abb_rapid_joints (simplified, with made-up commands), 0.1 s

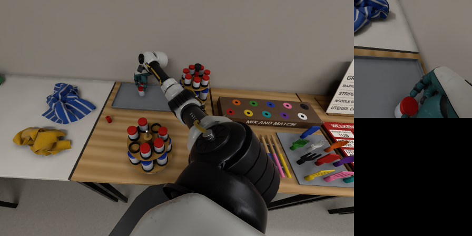R joints 43 40 54 52 -68 -17, 576 -537 61, 1 21 -98, 100 -8 0, 20, tips 15 23 124, 15 71 126, 7 43 74, -10 40 66, -21 38 59. Torso joints 316. Base. Head -58 50. Camera 61 -71 629, 30 -54 -79, -84 -53 5
MoveAbsJ [43.2,40.0,53.6,51.7,-67.6,-16.5], v10, fine, tool0;
g_MoveTo 19.8;
Set_thumb [15.1,22.5,124.4];
Set_index [15.5,71.1,125.6];
Set_middle [6.6,43.5,73.7];
Set_ring [-9.6,40.3,65.7];
Set_little [-21.1,38.5,58.9];
Set_torso [315.8];
Set_base [0.0,0.0,0.0];
Set_head [-57.8,49.9];

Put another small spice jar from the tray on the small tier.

MoveAbsJ [43.0,39.7,52.9,51.7,-66.8,-17.1], v50, fine, tool0;
g_MoveTo 13.7;
Set_thumb [15.1,26.5,124.4];
Set_index [15.5,65.5,125.6];
Set_middle [6.6,43.5,73.8];
Set_little [-20.9,38.5,59.1];
Set_base [-0.1,0.0,0.0];
